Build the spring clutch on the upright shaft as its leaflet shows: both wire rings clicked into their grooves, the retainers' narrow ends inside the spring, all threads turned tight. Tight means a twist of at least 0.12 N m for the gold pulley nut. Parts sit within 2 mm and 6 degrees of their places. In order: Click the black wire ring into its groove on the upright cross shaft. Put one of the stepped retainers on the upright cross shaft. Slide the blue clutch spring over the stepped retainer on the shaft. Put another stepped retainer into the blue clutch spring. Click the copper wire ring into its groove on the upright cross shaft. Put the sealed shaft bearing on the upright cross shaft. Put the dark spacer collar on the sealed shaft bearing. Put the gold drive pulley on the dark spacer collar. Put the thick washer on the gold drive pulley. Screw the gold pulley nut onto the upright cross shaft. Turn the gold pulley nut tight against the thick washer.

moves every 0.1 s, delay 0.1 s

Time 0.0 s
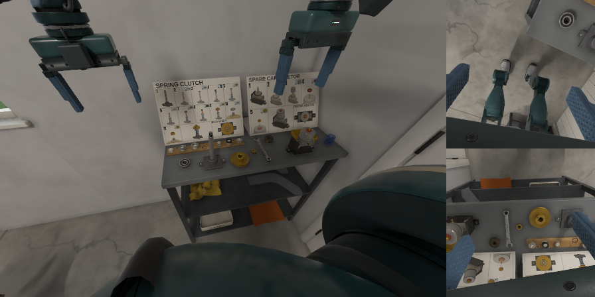C543 R545530335500600499407500463110e604493293 L435537332500600501592500538110e403500266

hold
B505498500
B517493500
B532488500
B542484501
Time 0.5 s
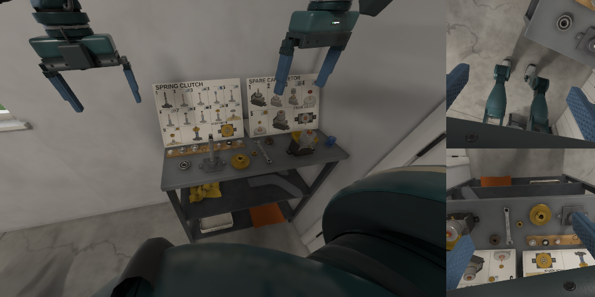C543 R545530335500600500407500463110e604493294 L435537332500600501592500538110e403500267

B545482501
B540484501
B529489500
B513495500
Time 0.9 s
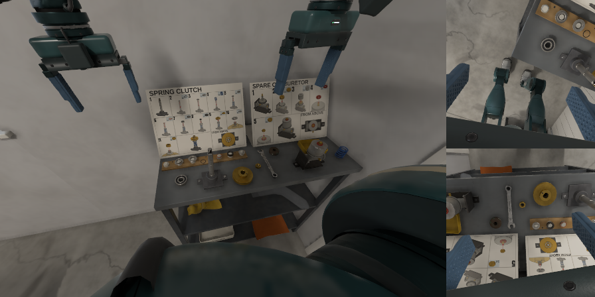C543 R545530335500600499407500463110e604493291 L435537332500600500592500538110e403499264

hold
hold
hold
hold
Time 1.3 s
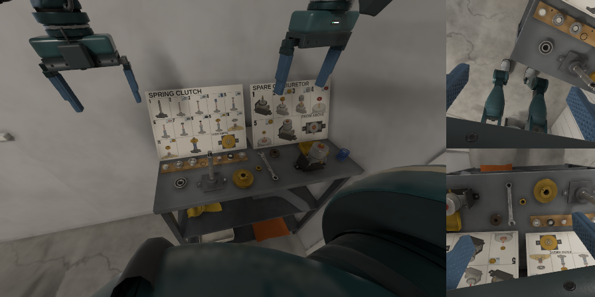C543 R545530335500600500407500463110e604493293 L435537332500600501592500538110e403500266

hold
hold
hold
hold
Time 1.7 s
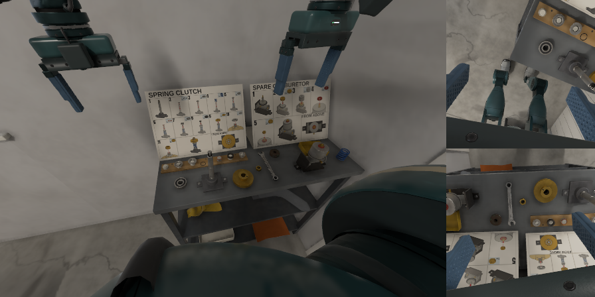C543 R545530335500600500407500463110e604493293 L435537332500600501592500538110e403500266

L505510503498495499460
L512521506496489498460
L518532510495484497460
L523539513494480496460
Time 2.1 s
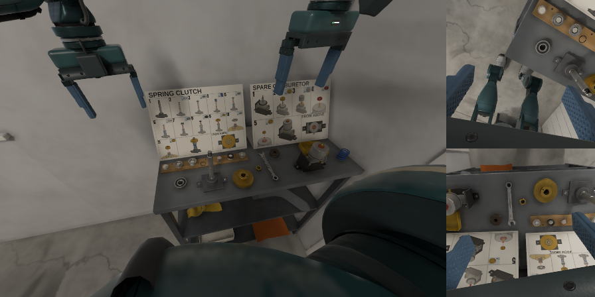C543 R545530335500600500407500463110e604493293 L441548336504600495584499555086e406503270

L525543514493478495460
L525544515493478495460
L526544515494478494462
L526544515495478493500
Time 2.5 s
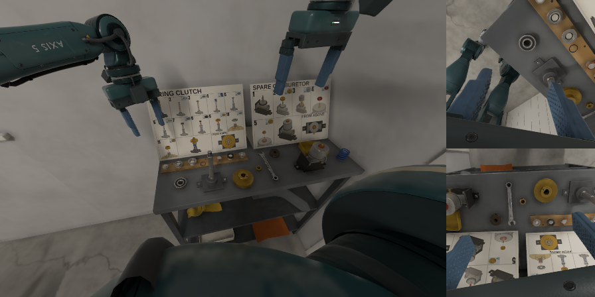C543 R545530335500600500407500463110e604493293 L452567342516598487560500580050e413514279

L526543516496478493500
L526543516497477493500e512525511
L527543516497477492500e512525509
L526543517498478492500
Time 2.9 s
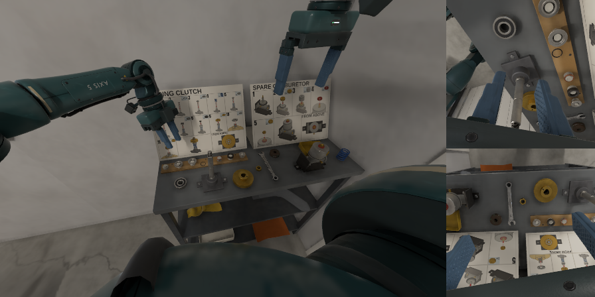C543 R545530335500600500407500463110e604493293 L462584348529595489534501594035e419526285

L526543517499478492500
L525543518499477491500
L525542518500477491500
L525540518501479492500
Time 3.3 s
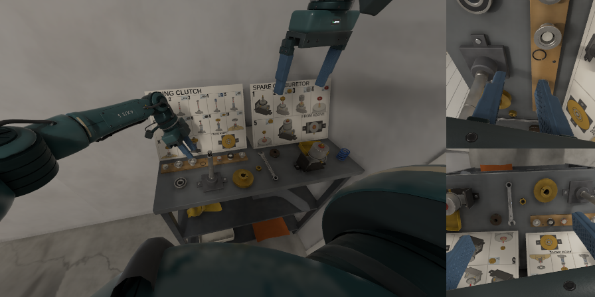C543 R545530335500600500407500463110e604493293 L475605357545590501496501600035e424540287

L520533515502483494500
L514524511502487495500
L507513506501493497500
L502504502
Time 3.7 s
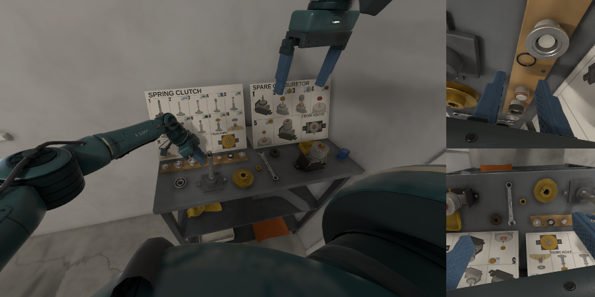C543 R545530335500600500407500463110e604493293 L480614360549587509480501598035e428548287

hold
hold
L499508501
L499515501
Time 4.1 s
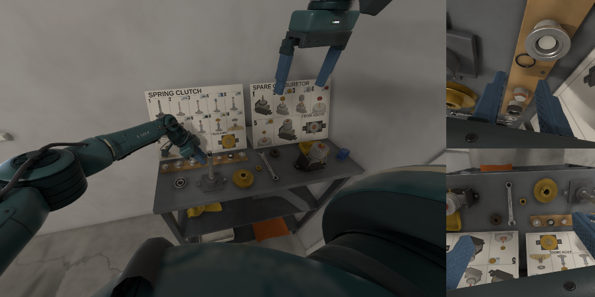C543 R545530335500600500407500463110e604493293 L480615361549587510480500598035e429549287

L500515500
L499509500
L500504500
hold
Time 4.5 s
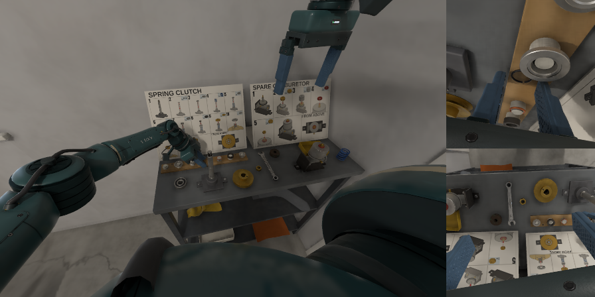C543 R545530335500600500407500463110e604493293 L480620361549587510480500598034e430552287

hold
L500501500500500500478
hold
hold
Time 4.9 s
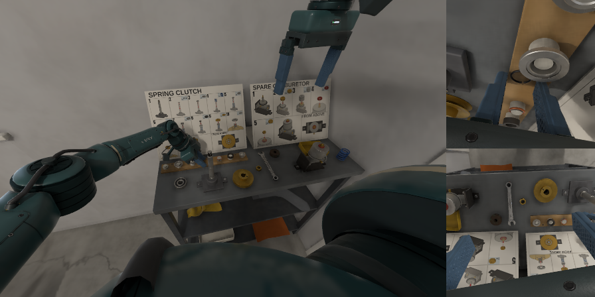C543 R545530335500600499407500463110e604493293 L480620361549587510480500598023e430552287

hold
hold
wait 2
L500489499
L500476499
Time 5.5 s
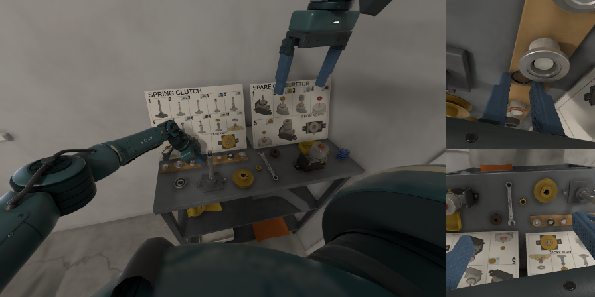C543 R545530335500600499407500463110e604493293 L480619361549587510480500598023e429551287

L501462498
L503454494500500500500
L505449491
L506450488500500500500e484465495
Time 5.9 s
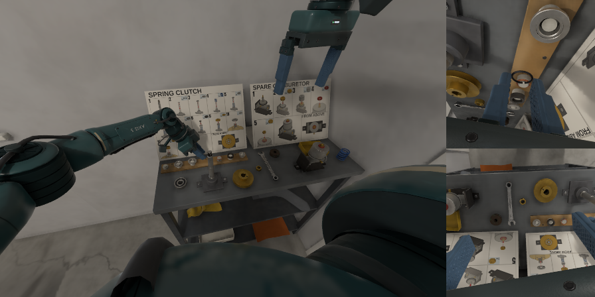C543 R545530335500600499407500463110e604493293 L481602359549587510480500598023e422538286

L508452483e485465494
L510456478e485466491
L515464470
L517473465
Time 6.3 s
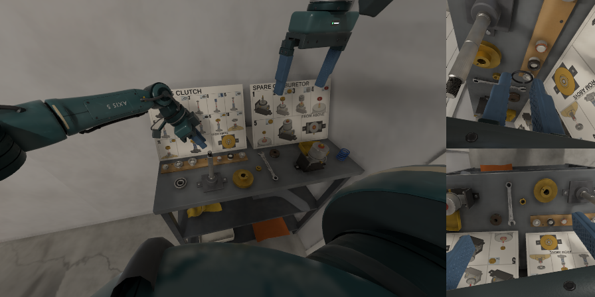C543 R545530335500600499407500463110e604493293 L486580349549587511480499598023e415523283

L516484468
L512493475
L506499486
L502500496
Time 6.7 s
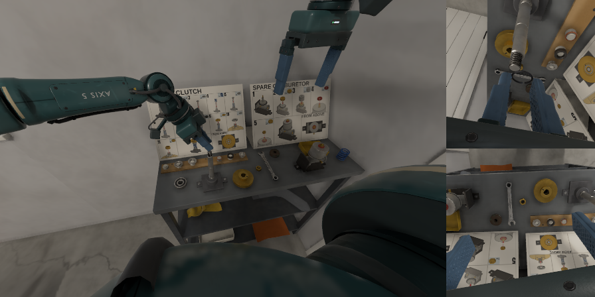C543 R545530335500600499407500463110e604493293 L491576338549587510480500598023e411517280

hold
hold
L500510500
L501519500
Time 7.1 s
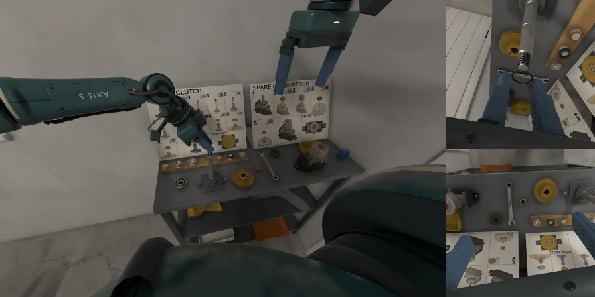C543 R545530335500600499407500463110e604493293 L491576338549587510480500598023e412518280

L501521500
L500519500
L500522500
L500527500
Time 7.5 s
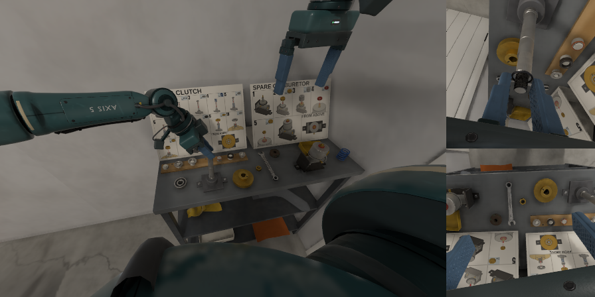C543 R545530335500600500407500463110e604493293 L491585338549587510480500598023e412523281

L500533500
L500534500
L500535500e506516505
L500534500
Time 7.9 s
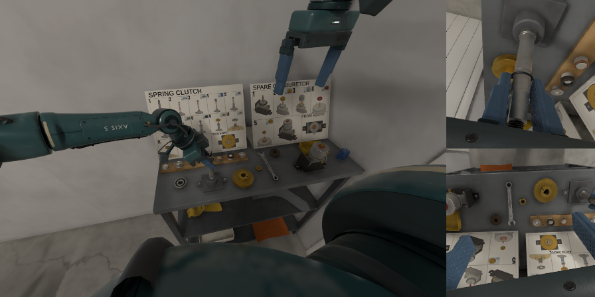C543 R545530335500600499407500463110e604493293 L491601338549587510480500598023e413530283

L500528500
L500520500
L500511500
L500505500500500500510
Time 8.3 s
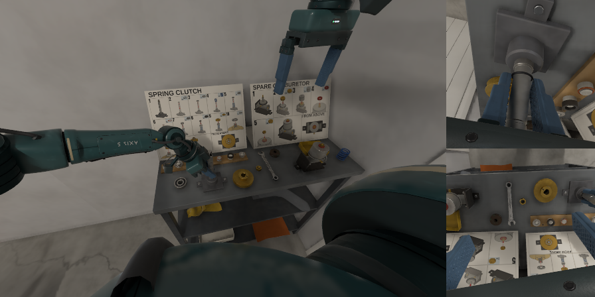C543 R545530335500600499407500463110e604493293 L491610338549587510480500598023e414536283

L500502500500500500506
hold
hold
hold
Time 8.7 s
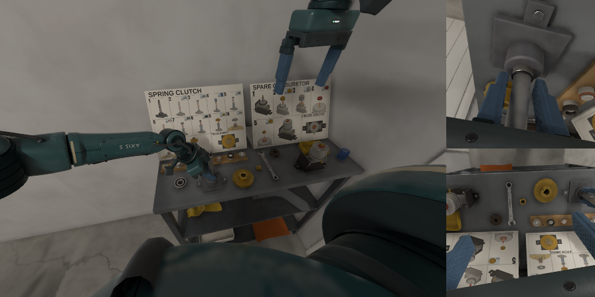C543 R545530335500600499407500463110e604493293 L491611338549587510480500598029e414536283

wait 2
L501497501
L502495501500500500491
L501496500
hold
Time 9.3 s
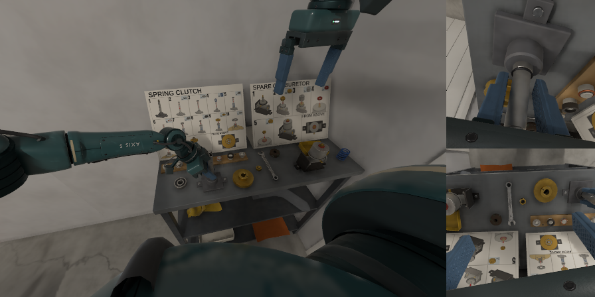C543 R545530335500600499407500463110e604493293 L492610338549587510480500598020e414535284

L500500500
hold
L500503500
L500505500
L500506500
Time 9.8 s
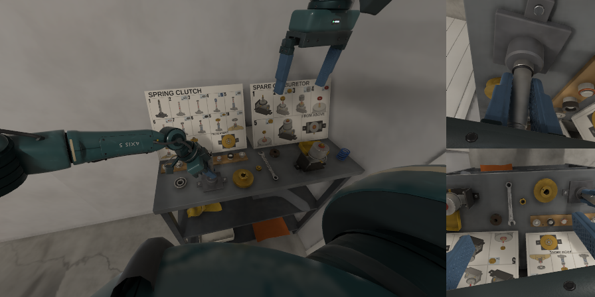C543 R545530335500600500407500463110e604493293 L492610338549587510480500598020e414536284

L500507500
L500510500
L500512500
hold
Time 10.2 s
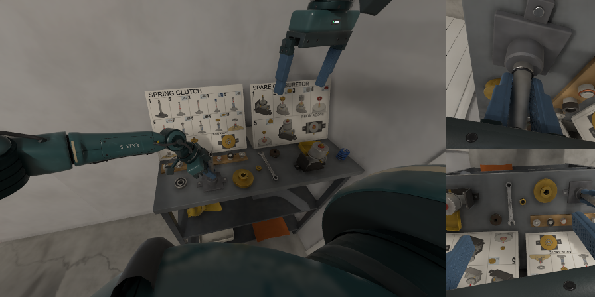C543 R545530335500600500407500463110e604493293 L492611338549586511480499598020e414537284

L500511500
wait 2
L500505500500500501512
L498499500500500501528
L489497498
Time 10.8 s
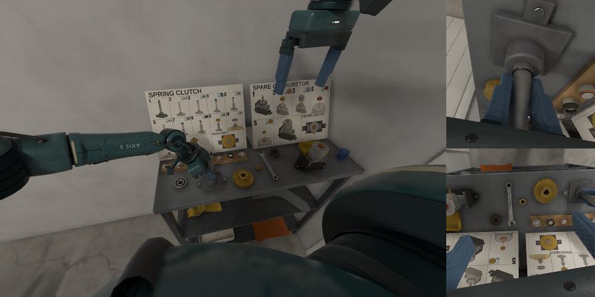C543 R545530335500600499407500463110e604493293 L491611338549587510480500598033e414536283

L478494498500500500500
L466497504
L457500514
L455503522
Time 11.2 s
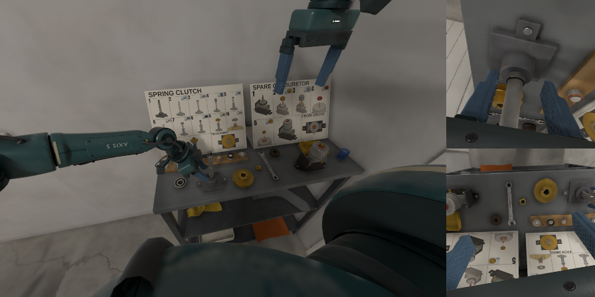C543 R545529335500600500407500463110e604493293 L480609339549587511480499598048e406537279

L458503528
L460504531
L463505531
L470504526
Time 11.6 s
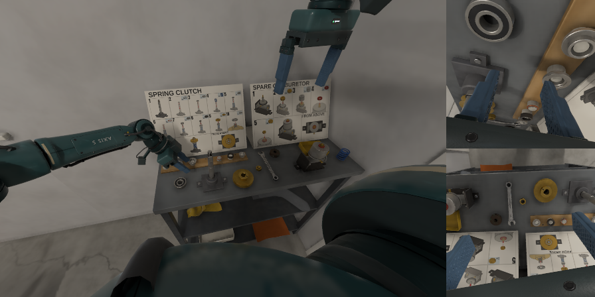C543 R545530335500600500407500463110e604493293 L459611353549587510480500598048e407544280

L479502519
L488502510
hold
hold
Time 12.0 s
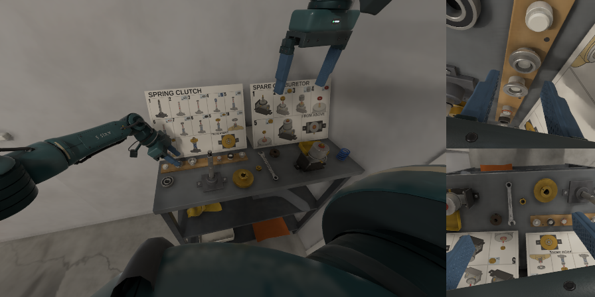C543 R545530335500600500407500463110e604493293 L453612358549587510480500598048e411546281

hold
L500507500
L500514500
L501515499
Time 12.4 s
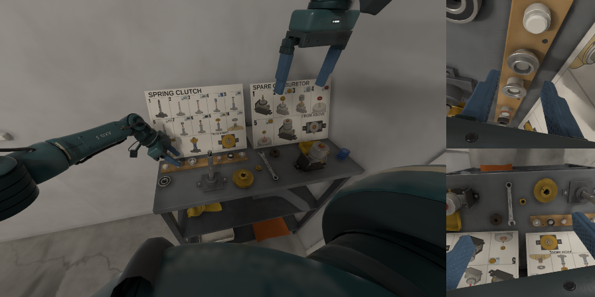C543 R545530335500600500407500463110e604493293 L453615358549587510480500598048e412548282

L501512500
L500507500
hold
hold
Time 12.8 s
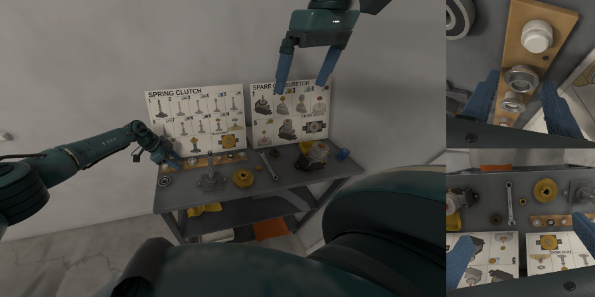C543 R545530335500600499407500463110e604493293 L454618358549587510480500598048e413550282

L499500500500500500475
hold
hold
hold
hold
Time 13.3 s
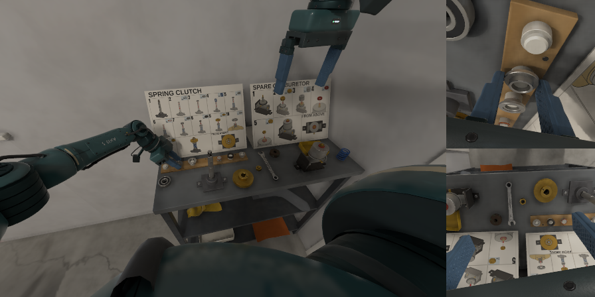C543 R545530335500600499407500463110e604493293 L453618358549587510480500598036e413550282

hold
L500489500
L502477499
L507466497e491475499
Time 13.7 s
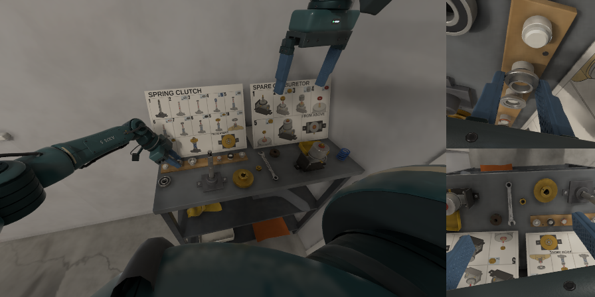C543 R545530335500600499407500463110e604493293 L454613358549587510480499598036e411547281

L513459493
L518457490
L524459487
L528462485
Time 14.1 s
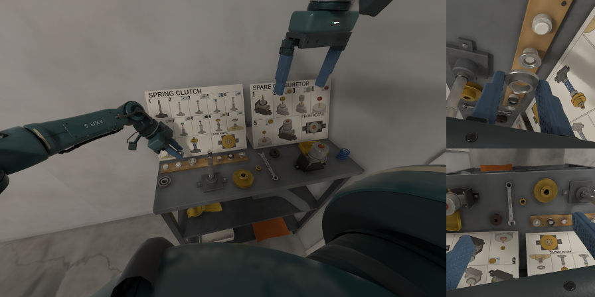C543 R545530335500600499407500463110e604493293 L463593353549587511480499598036e407534280

L531465483
L533469482
L535472481
L538478479
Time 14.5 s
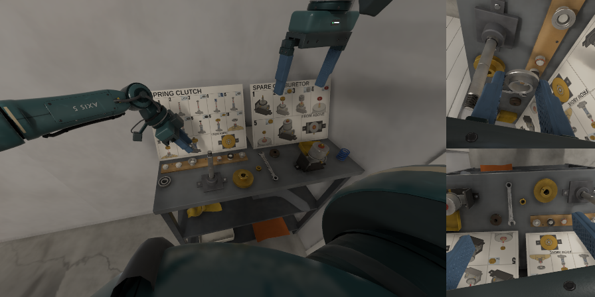C543 R545530335500600499407500463110e604493293 L476581346549587511480499598036e407524279

L539484479
L533490483e511484502
L523495488
L512499493
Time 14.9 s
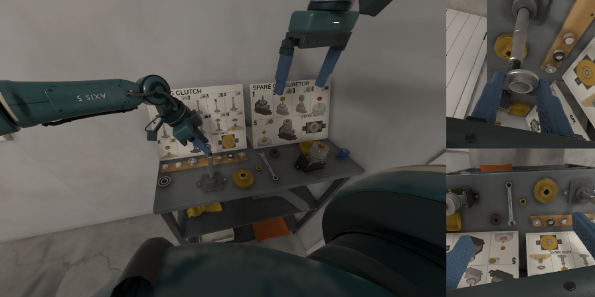C543 R545530335500600499407500463110e604493293 L490576338549587510480500598036e411517280

hold
L500500500
hold
L500502500
L500510500
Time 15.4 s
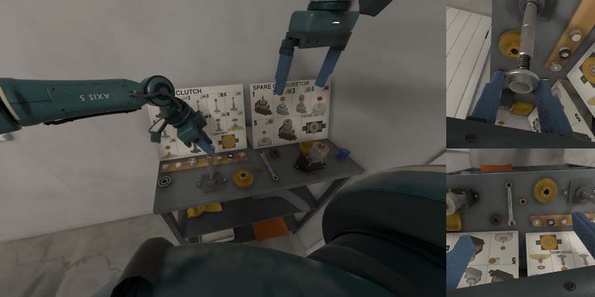C543 R545530335500600500407500463110e604493293 L491577338549587510480500598036e412517280

L500518500
L500520500
L500519500
L500522499
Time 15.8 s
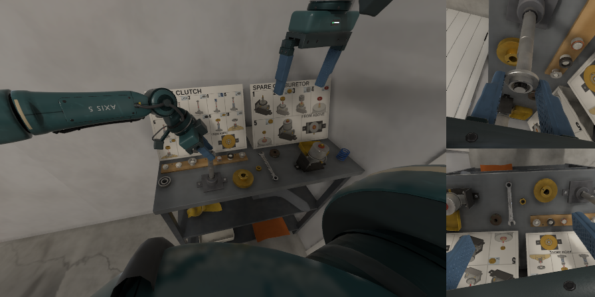C543 R545530335500600499407500463110e604493293 L491585338549587510480500598036e412522281

L500527500
L500532500
L500534500
L500535500
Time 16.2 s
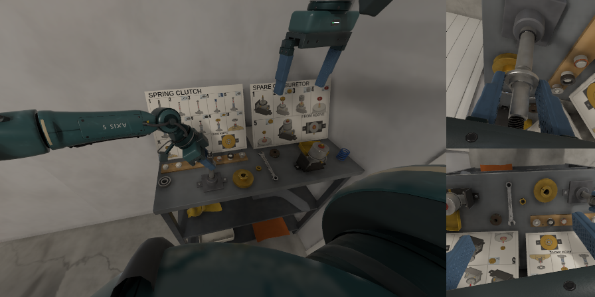C543 R545530335500600499407500463110e604493293 L491599337549587510480500598036e412529282

L500534500
L500528500
L500519500
L500511500
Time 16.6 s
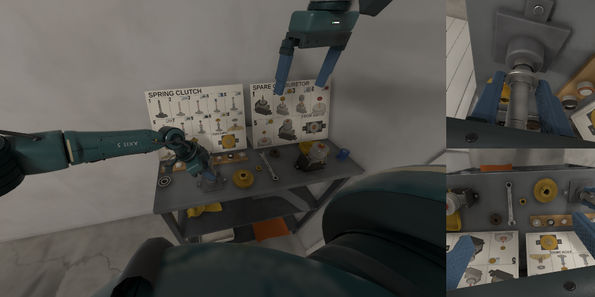C543 R545530335500600499407500463110e604493293 L491611338549587510480500598036e414537283

L500505500500500500510
L500502500
hold
hold
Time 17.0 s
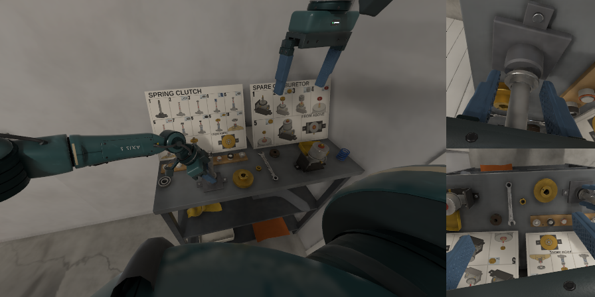C543 R545530335500600499407500463110e604493293 L491612338549587510480500598046e414538283

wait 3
R502500501500502500500
R504500502501505500500
R507500503502508500500
R510499503502511499500
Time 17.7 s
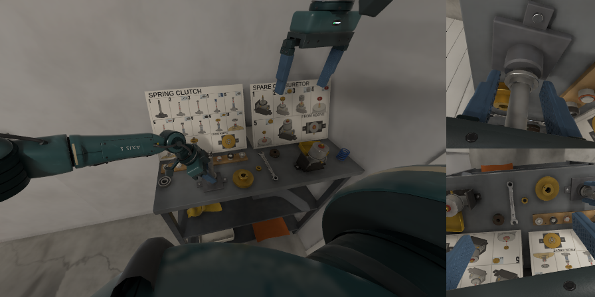C543 R547530336500600501405501469110e605494292 L491612338549587510480500598046e414538283

R513499504502514499500e504499493
R516500506503517499500e506500491
R519500507503520500500e507502490
R522501507503523500500e508503489
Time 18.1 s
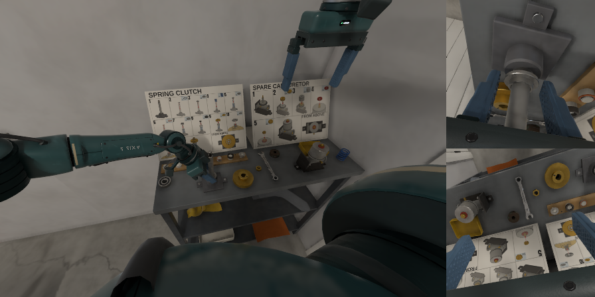C543 R554530338502600504400502494110e608494288 L491612338549587510480500598046e414538283

R524501507504526500500e509503489
R526501506505529500500e510505488
R528502506505531500500e510506487
R531503506504533501500e511508487
